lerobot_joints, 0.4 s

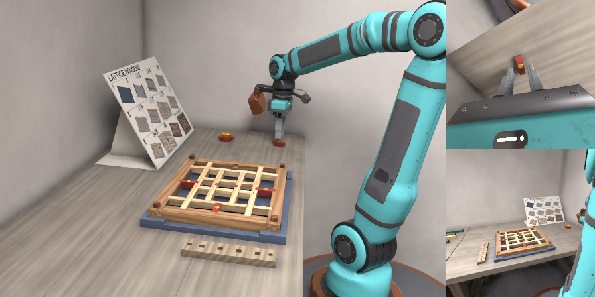R joints 55 -16 127 0 69 -37, 291 -333 844, 0 1 -100, 31 95 1, 28. Camera 398 1089 1264, 5 -95 -32, -100 -7 4
{"j1.pos": 55.5, "j2.pos": -16.3, "j3.pos": 127.4, "j4.pos": 0.2, "j5.pos": 69.2, "j6.pos": -37.5, "grip.pos": 25}

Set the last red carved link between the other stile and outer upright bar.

{"j1.pos": 55.6, "j2.pos": -16.0, "j3.pos": 128.7, "j4.pos": 0.0, "j5.pos": 67.1, "j6.pos": -38.0, "grip.pos": 25}
